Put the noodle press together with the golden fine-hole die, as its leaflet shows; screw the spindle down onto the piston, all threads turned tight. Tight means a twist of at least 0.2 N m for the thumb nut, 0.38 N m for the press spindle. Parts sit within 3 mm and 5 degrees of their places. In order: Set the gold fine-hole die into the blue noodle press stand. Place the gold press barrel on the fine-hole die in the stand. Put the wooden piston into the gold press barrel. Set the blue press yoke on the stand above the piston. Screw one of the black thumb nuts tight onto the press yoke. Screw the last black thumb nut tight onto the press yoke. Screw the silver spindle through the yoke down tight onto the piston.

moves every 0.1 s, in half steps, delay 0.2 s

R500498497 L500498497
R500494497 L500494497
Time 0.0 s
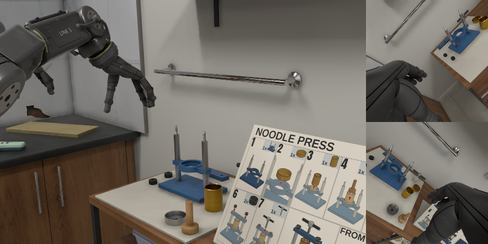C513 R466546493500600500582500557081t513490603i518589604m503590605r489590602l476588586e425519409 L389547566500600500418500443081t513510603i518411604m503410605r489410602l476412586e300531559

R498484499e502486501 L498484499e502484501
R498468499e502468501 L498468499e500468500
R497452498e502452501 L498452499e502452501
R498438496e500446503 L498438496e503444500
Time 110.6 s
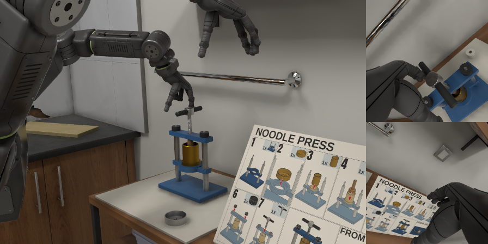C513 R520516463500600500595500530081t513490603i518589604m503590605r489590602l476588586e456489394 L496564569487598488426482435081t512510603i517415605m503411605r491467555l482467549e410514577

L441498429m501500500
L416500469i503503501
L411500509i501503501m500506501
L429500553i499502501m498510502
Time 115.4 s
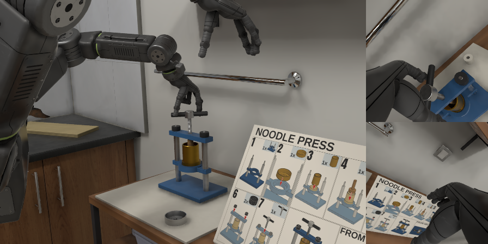C513 R520516462500600500595500530081t513490603i518589604m503590605r489590602l476588586e456489394 L500566568491599492422488439076t513505604i520419607m505415605r492467556l482467550e412515578

L501502504504558493500t499500500i500499499m500502500r500499500l500500501
L501500503501568498500t500504499i500501499l500500501
L500498500501572498500t499508499i500500499r500500501l500500501
L500500500501574498500t498505499m500499500
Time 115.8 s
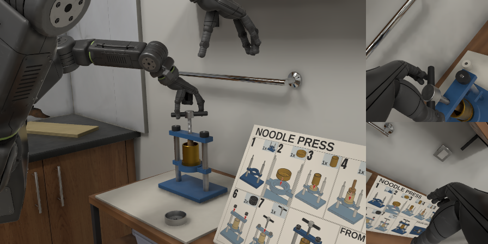C513 R520516462500600500595500530081t513490603i518589604m503590605r489590602l476588586e456489394 L501568571500600500409500459062t513495606i519419606m505421605r492466555l482467549e406521583

L500498500501576498500t498504499
L501498498500576500500i501502500
L499498497500574500500i502502500e516522503
L499498497500566500500t496501500
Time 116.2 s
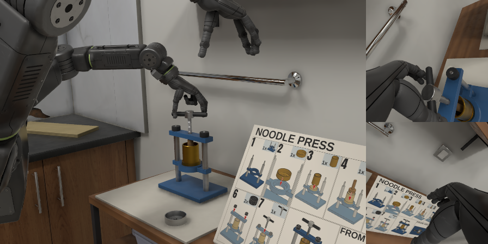C513 R520516462500600500595500530081t513490603i518589604m503590605r489590602l476588586e456489394 L501568571500600500400500501071t514502604i519419605m505420605r492466556l482467550e404527586

L499498497499556497500t494501500
L497498495499544497500t492500499
L497498495501534498500t490500499
L497498497500522500500t489500499i505503500
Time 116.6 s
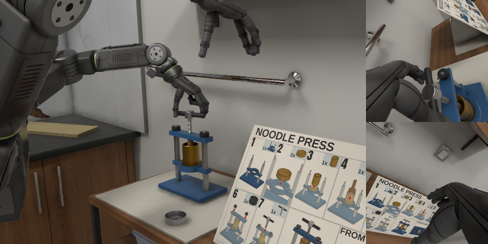C513 R520516462500600500595500530081t513490603i518589604m503590605r489590602l476588586e456489393 L502568571500600499409501542072t519504605i517419605m505420605r492466556l482467550e407531586

Lt488500499i506503500
Lt487499500i507503501
Lt486499499
Lt485499499
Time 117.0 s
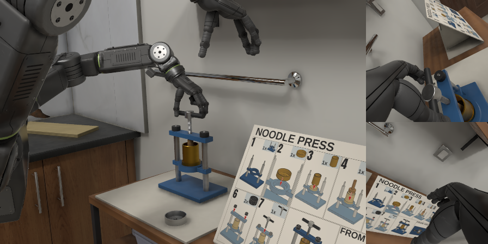C513 R520516462500600500595500530081t513490603i518589604m503590605r489590602l476588586e456489393 L502568571500600499414501551071t518503604i517419604m505420605r492466556l482467550e409532586

Lt485498499i506503501
L497498497501502498500t485501499i507501501m500497500
L497496497501488498500t484504498i508498501m500495500
L497494497500472500500t484504497i508498500
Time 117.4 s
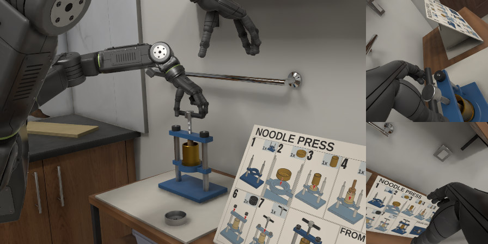C513 R520516462500600500595500530081t513490603i518589604m503590605r489590602l476588586e456489393 L502568571500600499414501551072t516503604i518418605m505420605r492466556l482467550e409532586

L497490497500464500500t485504497i507498500
L497482497500468500500i505498499e489478496
L495464496500480500500t492502497
L490448493t496501498i502498499
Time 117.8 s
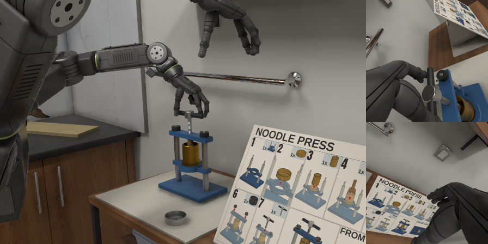C513 R520516462500600500595500530081t513490603i518589604m503590605r489590602l476588586e456489394 L502568571500600499407501538078t508506604i523417606m505415605r492466556l482467550e407531586

L468436475502504501500t504500501i496497499
L445430455502512501500t510499503i495497499
L420434435500520500500t510498503i495497499
L405444421500526500500t507498501e444494510
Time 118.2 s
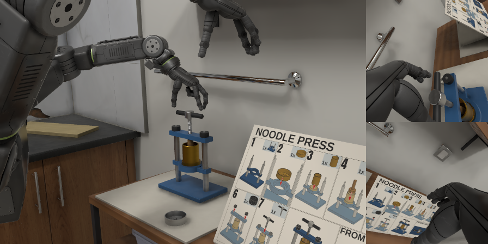C513 R520516462500600500595500530081t513490603i518589604m503590605r489590602l476588586e456489394 L499559569501600500405501531080t503509602i523418606m505415605r492466556l482467550e403526586

L400456420500530500500e444498510
L405462423499528502500
L423472438499524502500
L444478453499518502500
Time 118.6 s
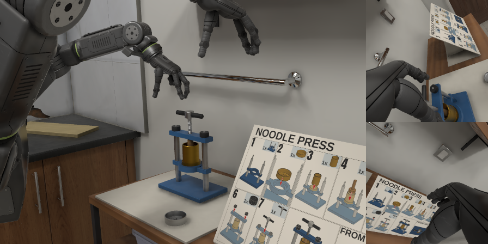C513 R520516462500600500595500530081t513490603i518589604m503590605r489590602l476588586e456489394 L485550558501600500409501542078t512507604i520418607m505415605r492466556l482467550e395526587

L467488471
hold
hold
Lt500501500
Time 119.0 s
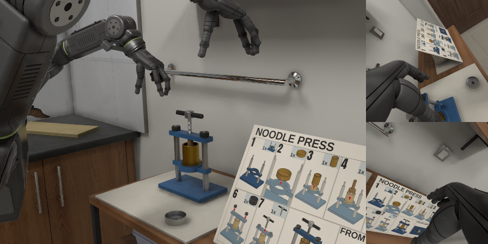C513 R520516462500600500595500530081t513490603i518589604m503590605r489590602l476588586e456489394 L474546549501600500415501552077t512506604i520418607m505415605r492466556l482467550e390527588

hold
hold
hold
hold
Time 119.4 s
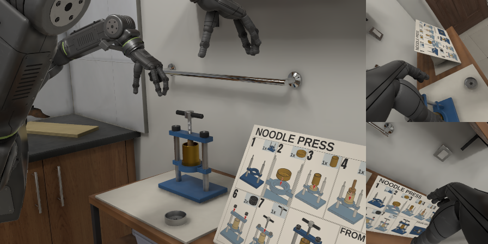C513 R520516462500600500595500530081t513490603i518589604m503590605r489590602l476588586e456489394 L474546549500600500415500553078t512507604i520418607m505415605r492466556l482467550e390527588

hold
hold
hold
hold
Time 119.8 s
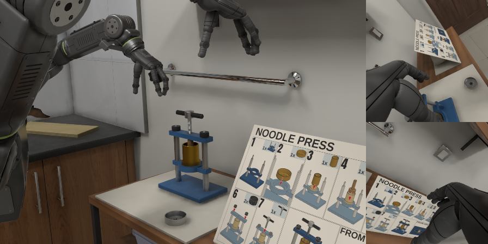C513 R520516462500600500595500530081t513490603i518589604m503590605r489590602l476588586e456489394 L474546549500600500415500553078t512507604i520418607m505415605r492466556l482467550e390527588

hold
hold
hold
hold
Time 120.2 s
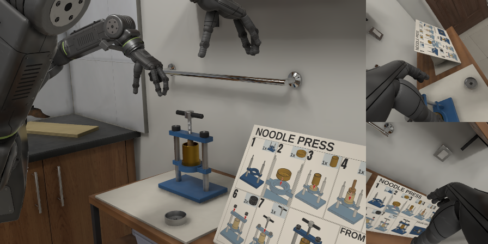C513 R520516462500600500595500530081t513490603i518589604m503590605r489590602l476588586e456489394 L474546549500600500415500553078t512507604i520418607m505415605r492466556l482467550e390527588

done
